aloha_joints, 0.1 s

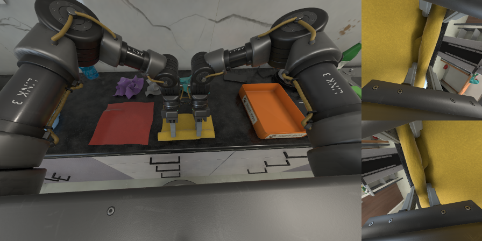R joints 101 11 -118 100 -64 40 89, 384 -99 26, -56 0 -83, 83 -3 -56, 26. L joints 105 -3 -125 93 -49 47 97, 386 15 26, -55 0 -83, -83 1 55, 26. Torso joints 684. Base. Head -3 56. Camera 121 -4 518, 56 -3 -83, -5 -100 0
[1.838, -0.054, -2.185, 1.617, -0.856, 0.822, 1.699, 0.24, 1.760, 0.184, -2.053, 1.741, -1.126, 0.705, 1.554, 0.24, 0.684, 0.000, 0.000, 0.000, -0.054, 0.979]

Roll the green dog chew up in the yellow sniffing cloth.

[1.854, -0.044, -2.160, 1.692, -0.856, 0.706, 1.753, 0.21, 1.770, 0.210, -2.022, 1.834, -1.111, 0.585, 1.641, 0.22, 0.684, 0.000, 0.000, 0.000, -0.054, 0.979]
